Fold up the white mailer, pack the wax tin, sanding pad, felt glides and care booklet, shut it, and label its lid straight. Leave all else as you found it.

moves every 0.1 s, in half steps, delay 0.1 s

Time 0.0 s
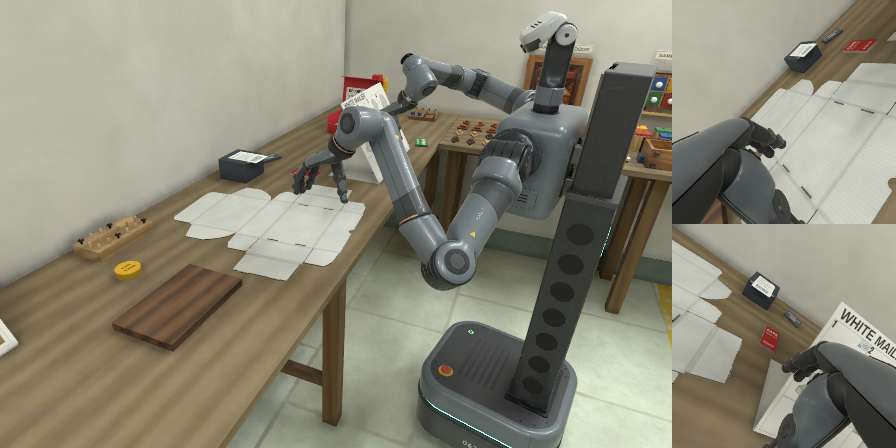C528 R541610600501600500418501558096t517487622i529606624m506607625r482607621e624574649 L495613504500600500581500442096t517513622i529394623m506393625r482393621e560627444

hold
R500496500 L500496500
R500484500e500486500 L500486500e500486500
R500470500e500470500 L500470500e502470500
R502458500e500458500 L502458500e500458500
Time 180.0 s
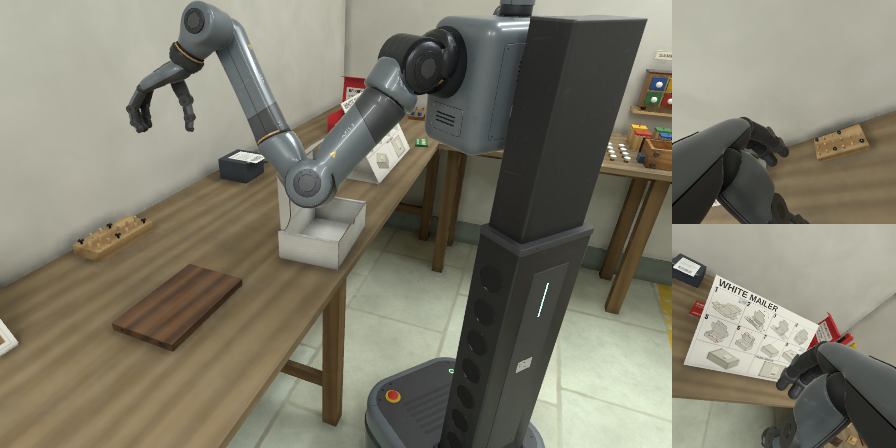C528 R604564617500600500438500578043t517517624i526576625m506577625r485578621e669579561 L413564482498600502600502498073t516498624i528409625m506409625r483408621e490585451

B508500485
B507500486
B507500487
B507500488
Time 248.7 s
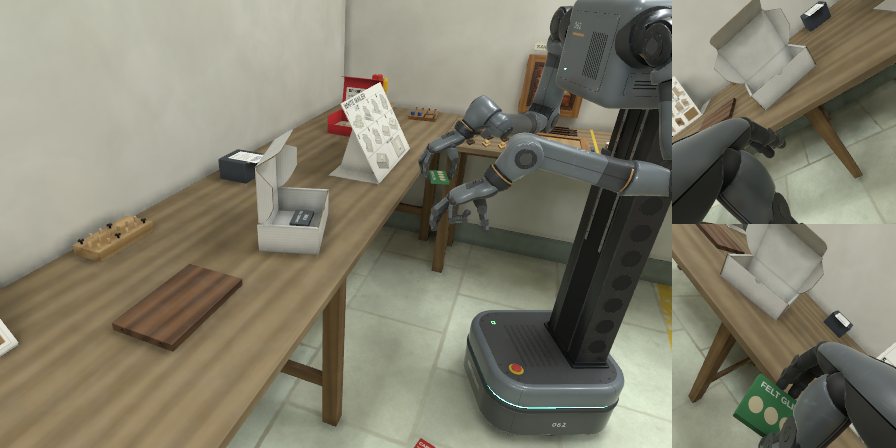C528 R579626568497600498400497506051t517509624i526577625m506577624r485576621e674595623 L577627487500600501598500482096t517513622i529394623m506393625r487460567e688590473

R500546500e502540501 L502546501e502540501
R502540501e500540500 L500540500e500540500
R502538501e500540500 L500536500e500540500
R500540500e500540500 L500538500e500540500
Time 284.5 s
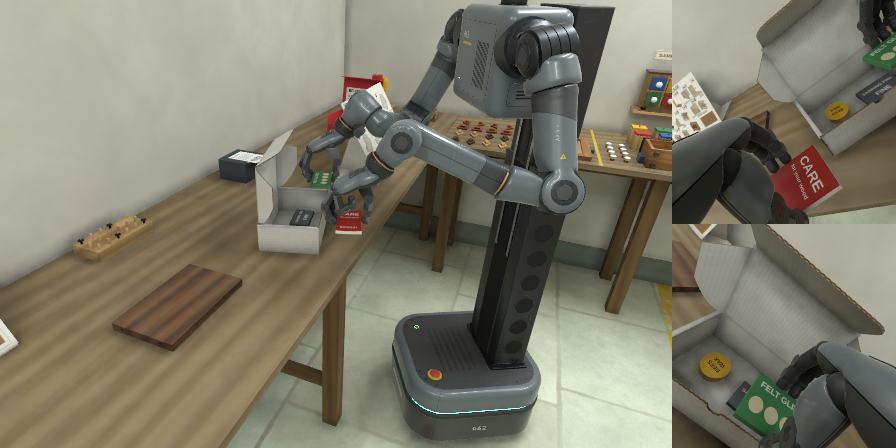C528 R491617539498600499400498506051t517509624i526577625m506577624r485576621e566594612 L509616478500600502600501494054t517490624i527420625m506420625r486457556e619594468

R440548488497502501500e454472497
R453566502e476484503
R472576505
R487576502
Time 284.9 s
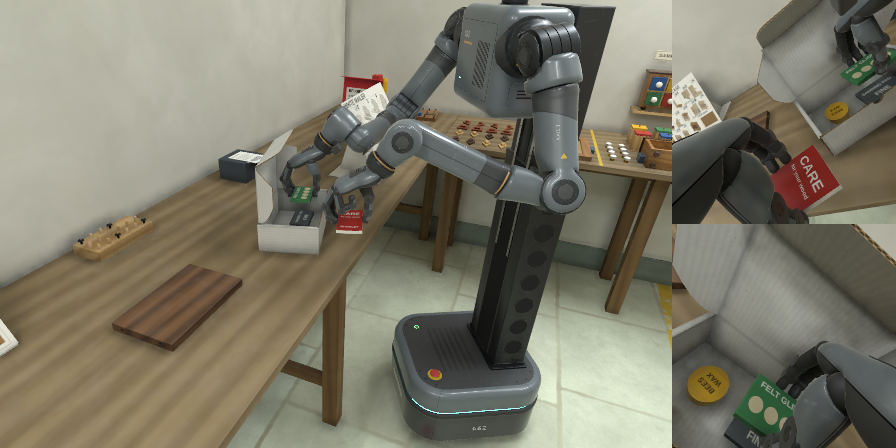C528 R477629536498600499400498509051t517509624i526577625m506577624r485576621e554588609 L509616478500600502600501494054t517490624i527420625m506420625r486457556e619594468

R497566501
R499554502
R499540502
R500528500
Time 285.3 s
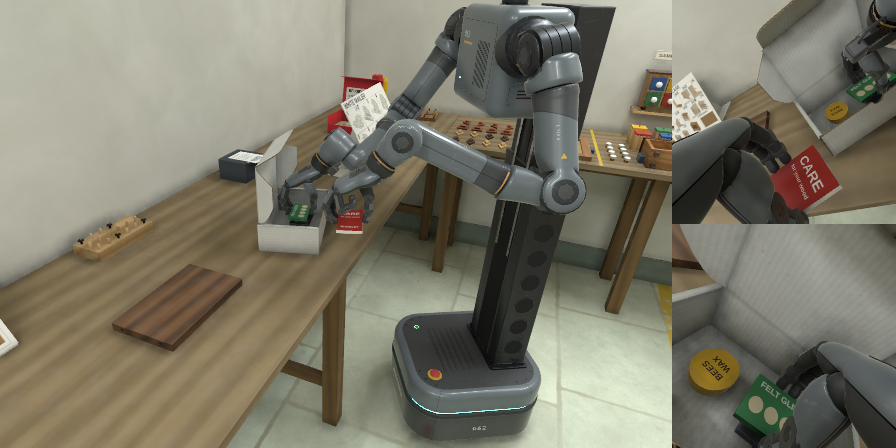C528 R476641536498600498400498509051t517509624i526577625m506577624r485576621e556589607 L510616478499600502600501494054t517490624i527420625m506420625r486457556e619594468

R500514500
hold
R502500501
hold
Rt501504500
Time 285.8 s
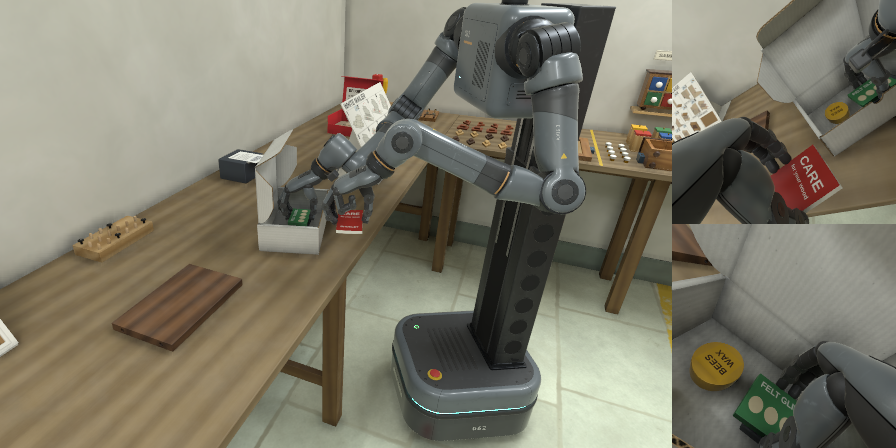C528 R476645536497600498400497509051t517509624i526577625m506577624r485576621e556589607 L509616478499600502600501494054t517490624i527420625m506420625r486457556e619594468

R500502500t500501500i500499500m500499500
Rt500499500i500501500m500501500r500501500
Rt500499500i500502500m500502500r500502500
Rt500498500i500502500m500503500r500503500
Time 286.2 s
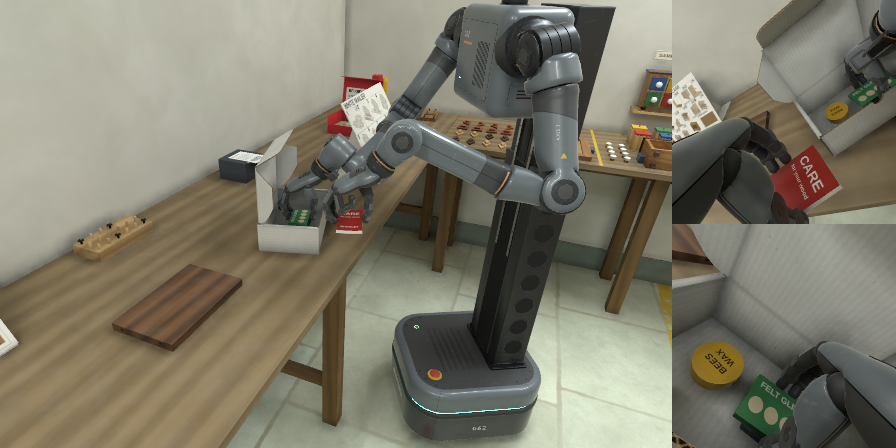C528 R476645536497600498400498509053t517508624i526577625m506577625r485577621e557589607 L509616478500600502600501494054t517490624i527420625m506420625r486457556e619594468

Rt500497500i500503500m500503500r500503500
R500496500t500494500i501507500m500507500r499507500
R500478500i501510500m500509500r499510500
R502456501t500498500
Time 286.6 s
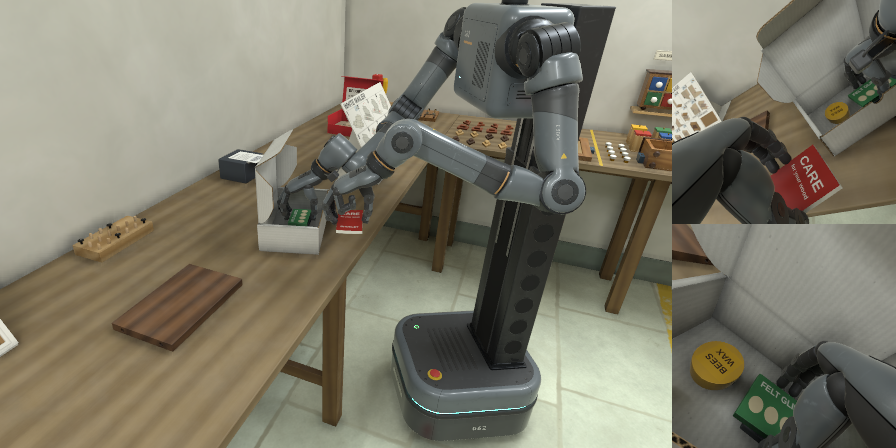C528 R476645536497600498400498509060t517505624i527581625m506581625r484581621e557589607 L509616478500600502600501494054t517490624i527420625m506420625r486457556e619594468

R504432500t500501500e489494512
R504422500t500502500e485492510
R503446499e491494504
hold
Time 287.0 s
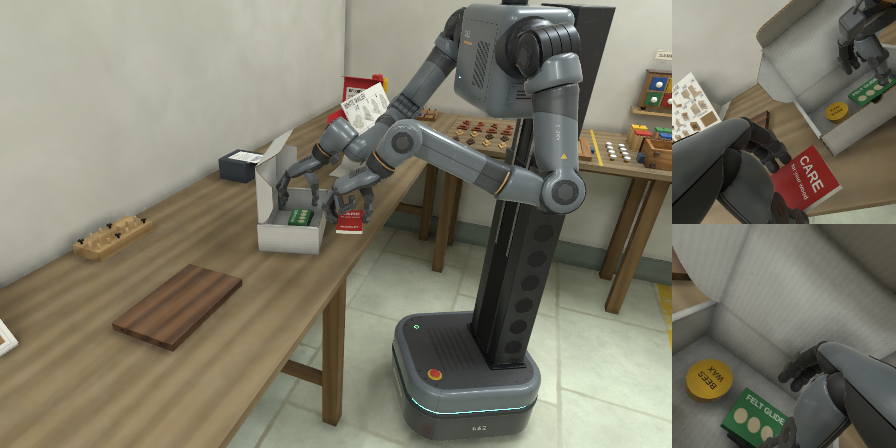C528 R477632536497600498400497509069t517503624i527589625m506589625r484589621e555588609 L509616478500600502600501494054t517490624i527420625m506420625r486457556e619594468

R500498500
hold
R500500500
hold
R512480507t500505500i500497500m500494500r501494500
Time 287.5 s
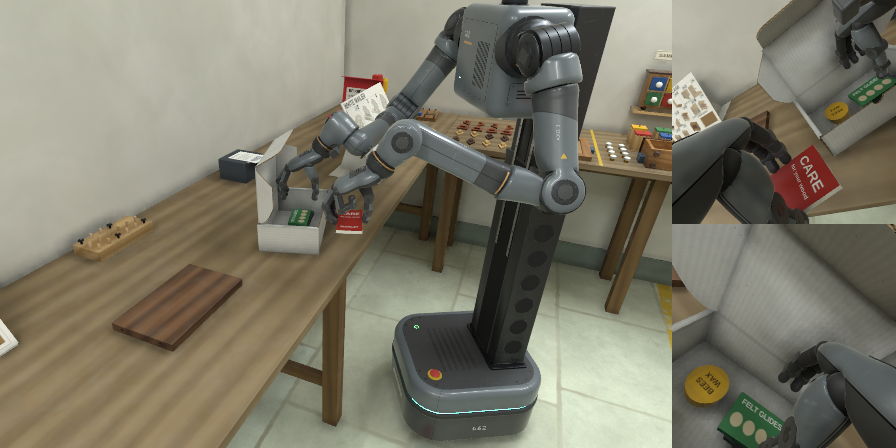C528 R477630536497600498400498509068t517504624i527589625m506589625r484589621e555588609 L509616478500600502600501494054t517490624i527420625m506420625r486457556e619594468

R531446519498500499500t500510500i499491500m500489500r501489500
R546434541494496499500t500511500i499491500m500488500r501488500 L494498524
R556448569488492500500t500510500i499490500m500495500r500495500 L482496563
R554462589486492501500t500503500i500496500m500496500r500496500e558510598 L473496592499502502500
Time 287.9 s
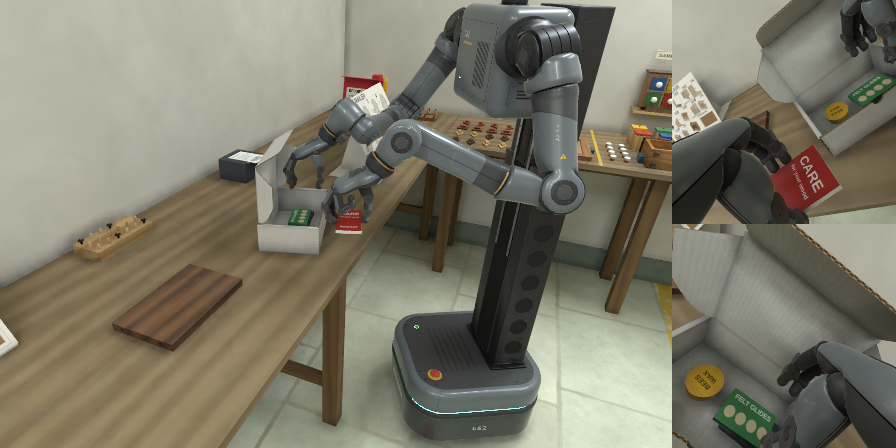C528 R483620540498600496400498507052t517512624i527582625m506579625r485579621e558589615 L509616480500600502600501494054t517490624i527420625m506420625r486457556e618595469

R546464596485492499500t500502500i500495500e562498600 L469496602
R531462597485490499500t500499500m500499500 L468496601
R517460598485490499500t501510498i499492498m500497499 L470496597502502501500
R507458600485490499500t500502500i500499500m500499500 L470498597
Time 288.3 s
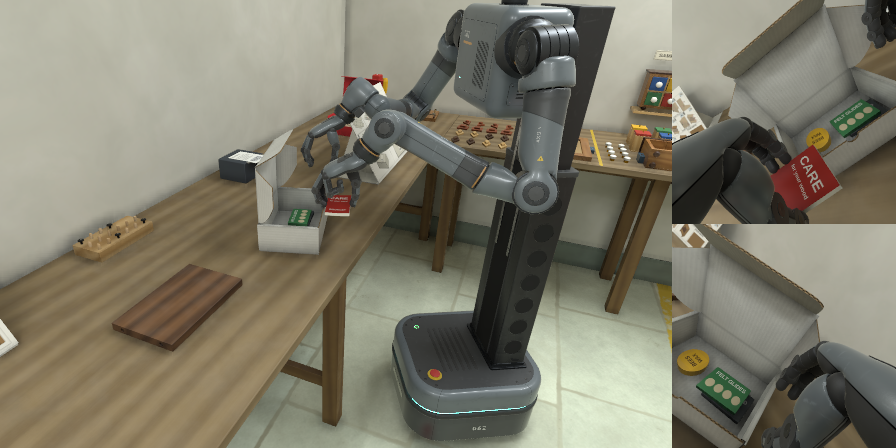C528 R492612560498599484400498501043t517516624i526576625m506576625r485576621e571589636 L502615500499600501600501494054t517490624i527420625m506420625r486457556e608598476

R502456601484490500500t500501500i500501500 L470496597
R500466580488492500500 L471496598499502502500e440496518
R500484537 L471496598e436492508
R499496506 L461504584e431486506
